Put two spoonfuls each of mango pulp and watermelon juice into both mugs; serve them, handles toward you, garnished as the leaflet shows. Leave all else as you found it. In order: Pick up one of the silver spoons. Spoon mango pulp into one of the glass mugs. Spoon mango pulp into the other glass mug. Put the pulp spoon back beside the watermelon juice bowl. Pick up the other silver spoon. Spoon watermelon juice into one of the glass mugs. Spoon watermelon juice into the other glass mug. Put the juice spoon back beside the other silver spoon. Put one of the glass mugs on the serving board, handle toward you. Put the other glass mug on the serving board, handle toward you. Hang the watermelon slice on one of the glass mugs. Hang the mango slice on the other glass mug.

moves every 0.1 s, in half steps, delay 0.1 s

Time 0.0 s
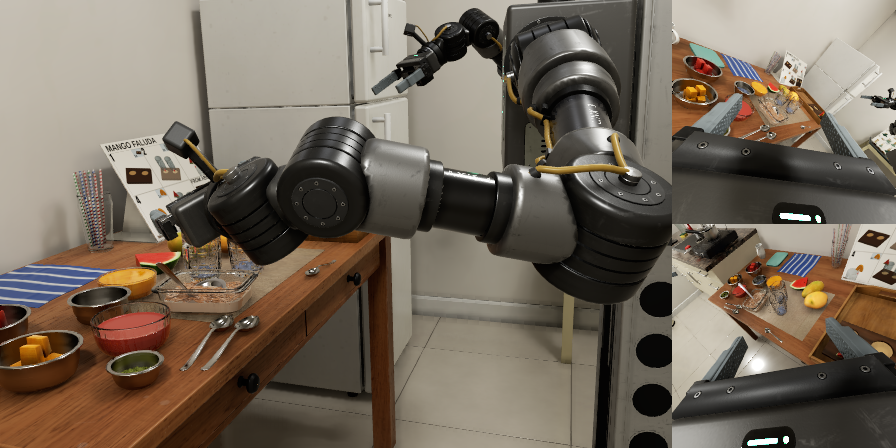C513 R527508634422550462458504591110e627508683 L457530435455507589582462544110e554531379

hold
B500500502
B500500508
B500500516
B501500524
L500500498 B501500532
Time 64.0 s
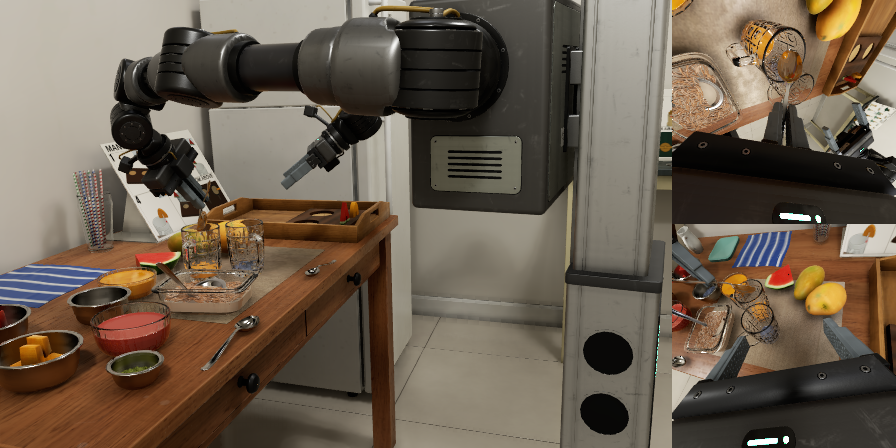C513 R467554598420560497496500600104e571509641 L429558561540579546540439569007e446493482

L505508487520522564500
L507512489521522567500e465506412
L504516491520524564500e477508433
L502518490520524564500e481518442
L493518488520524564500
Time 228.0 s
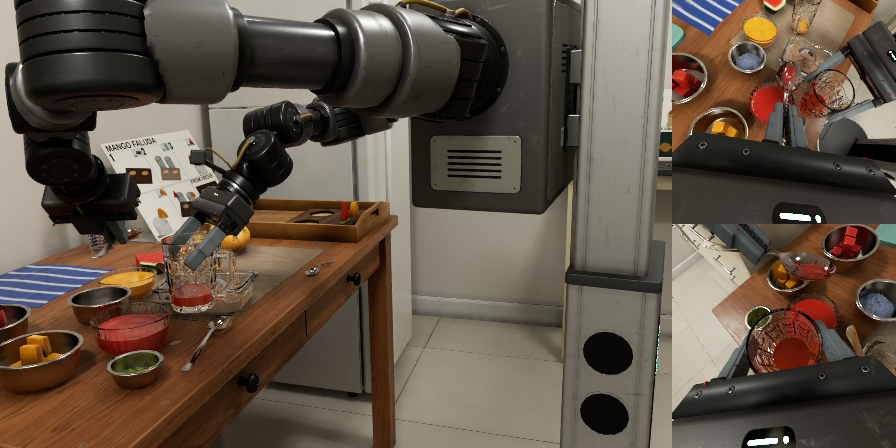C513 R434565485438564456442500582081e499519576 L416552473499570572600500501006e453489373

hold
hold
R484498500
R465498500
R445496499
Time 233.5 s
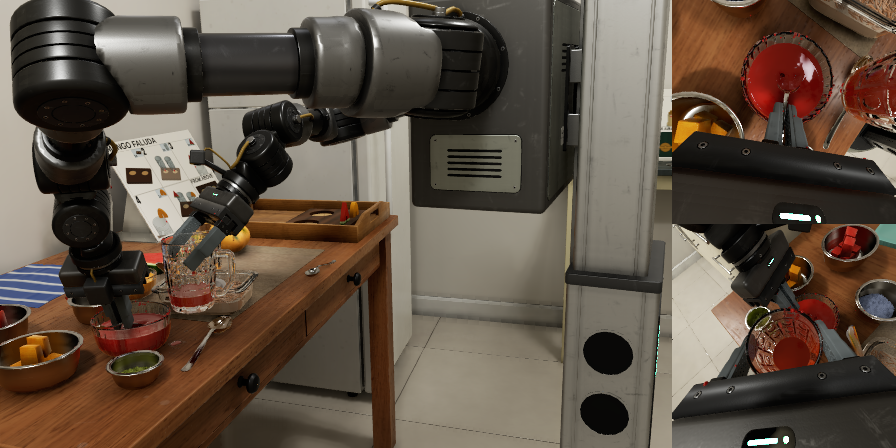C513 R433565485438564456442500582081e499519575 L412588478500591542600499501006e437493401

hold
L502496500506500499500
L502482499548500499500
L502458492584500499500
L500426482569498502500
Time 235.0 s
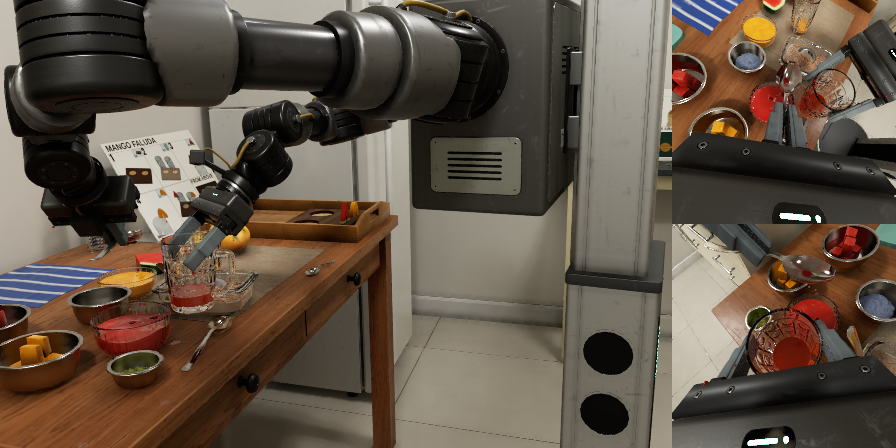C513 R434565485437564456442500582081e499519575 L416552472500570572600500501006e454489373

hold
hold
hold
hold
L502498500
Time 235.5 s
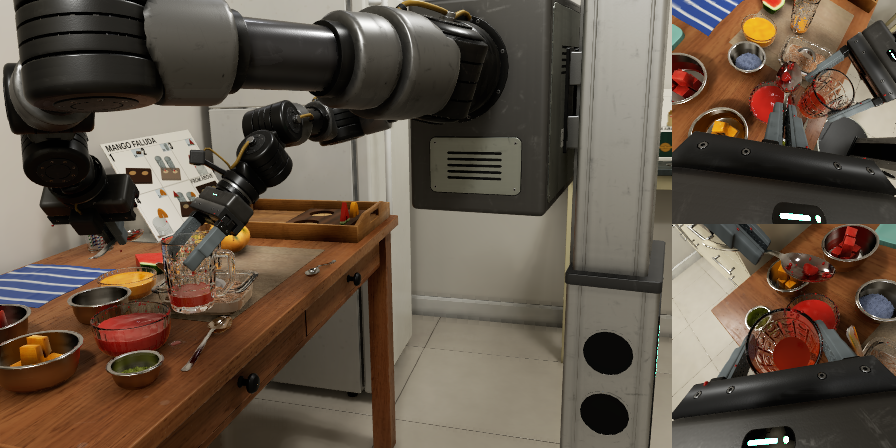C513 R434565485437564456442500582081e499519576 L416552472500570572600499500006e453489373

hold
hold
hold
hold
hold
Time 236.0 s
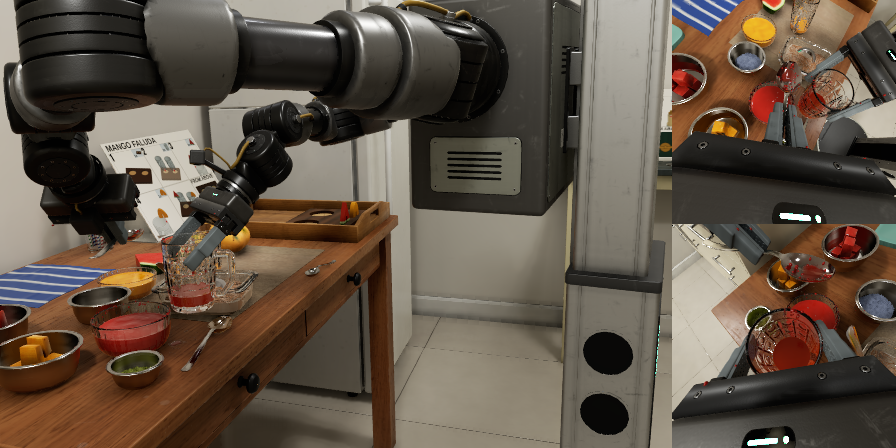C513 R434565485437564456442500582081e499519576 L416552472500570572600499500006e453489373

hold
hold
hold
hold
hold
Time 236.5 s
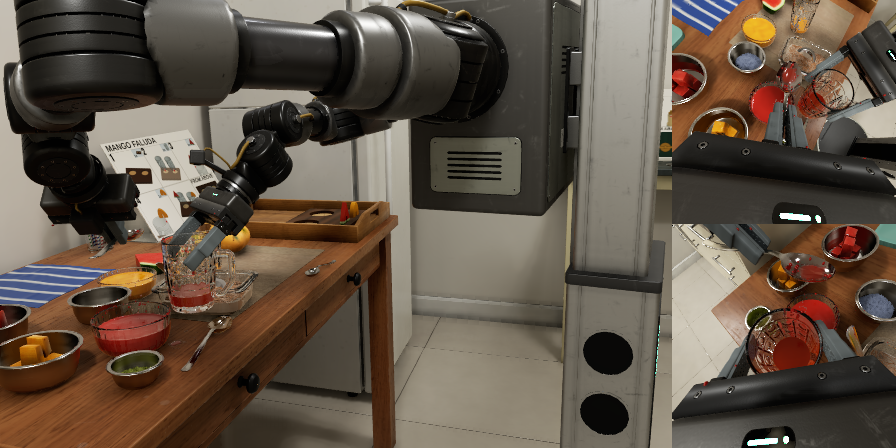C513 R434565485437564456442500582081e499519576 L416552472500570572600500500006e453489373

hold
hold
hold
hold
hold
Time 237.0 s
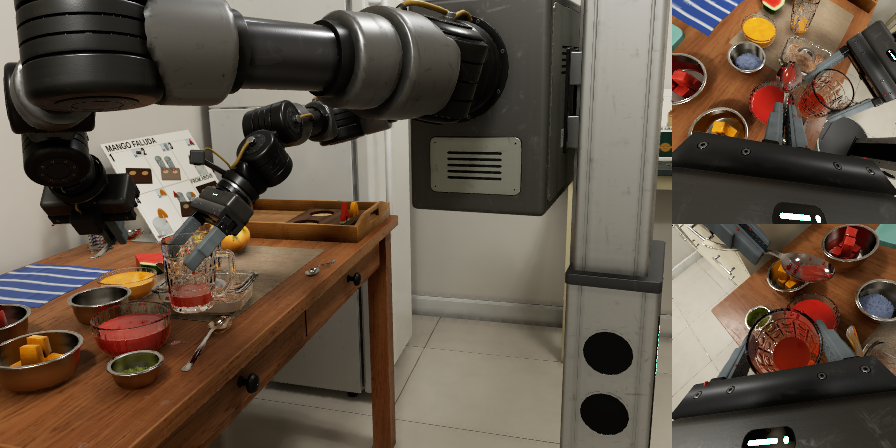C513 R434565485437564456442500582081e499519576 L416552472500570572600500500006e453489373

hold
hold
hold
hold
hold
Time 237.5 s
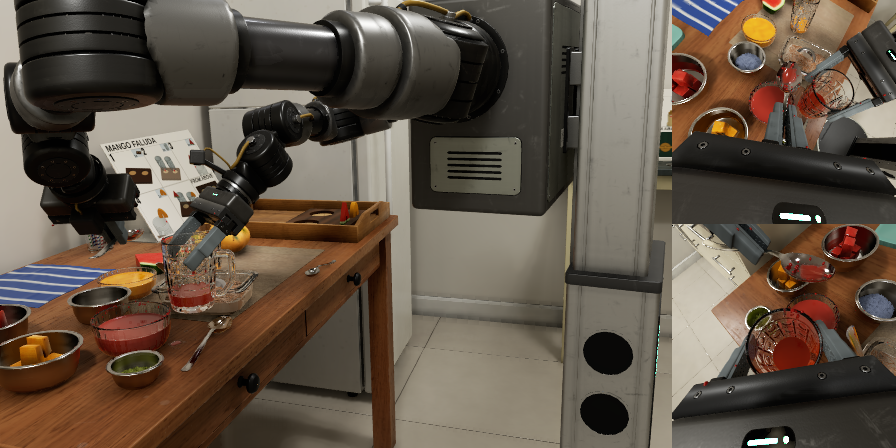C513 R434565485437564456442500582081e499519576 L416552472500570572600500500006e453489373

hold
hold
hold
hold
hold
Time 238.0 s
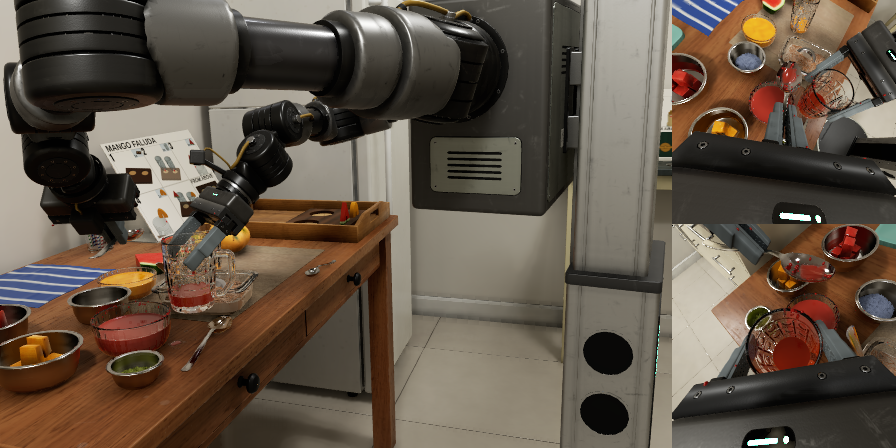C513 R434565485437564456442500582081e499519576 L416552472500570572600500500006e453489373

hold
hold
hold
hold
hold
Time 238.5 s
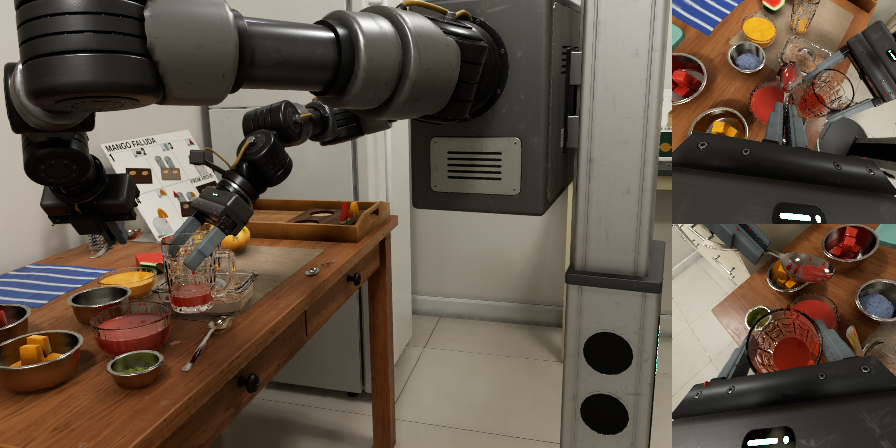C513 R434565485437564456442500582081e499519576 L416552472500570572600500500006e453489373

L497520503492500500500
L490544508484500500500
L485572513475500500500e460494556
L485588513471498499500e455494570
L487594513471498501500
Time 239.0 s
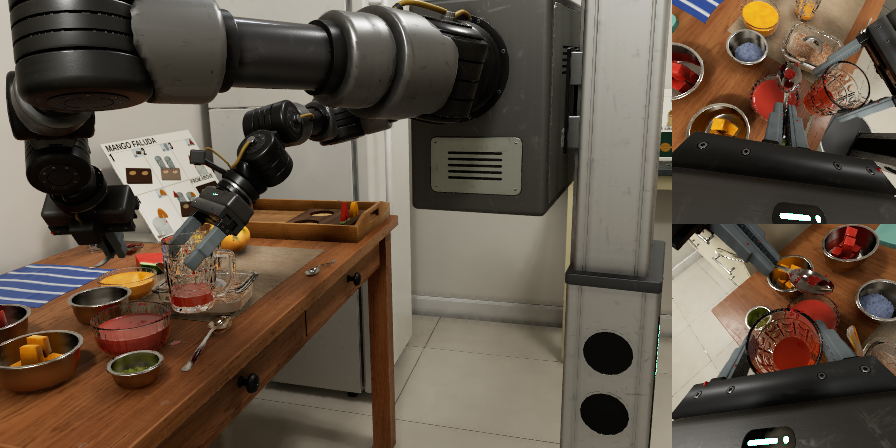C513 R434565485437564456442500582081e499519575 L414560474500576565600499500006e449488379

L491592512475500500500
L496580509484500500500
L498564508492500500500
L500548508496500501500
L502540509498500501500
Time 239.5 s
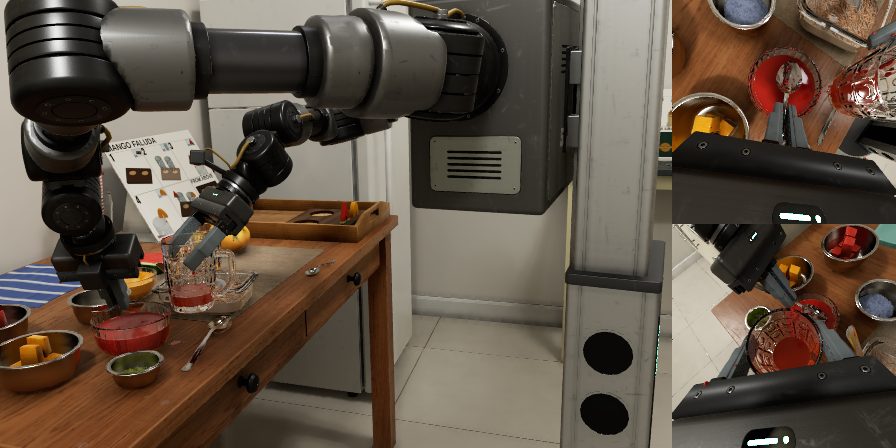C513 R433565485438564456442500582081e499519575 L412581477500586550600499501006e440492393

L502532509498500501500
L501526506
L501514504498500500500
hold
hold
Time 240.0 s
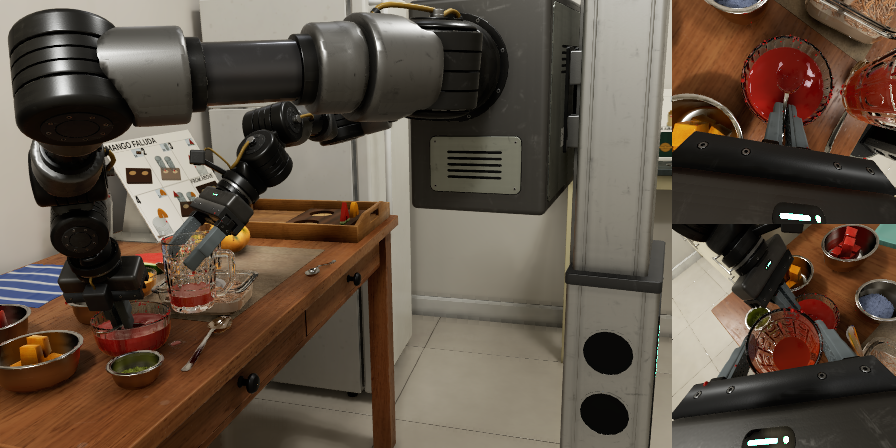C513 R433565485438564456442500582081e499519575 L412589478500587549600500501006e439496397

L500492498508500500500
L502468492549500499500
L502436482584498499500
L501404478571498502500
L502386490532500503500e541478438
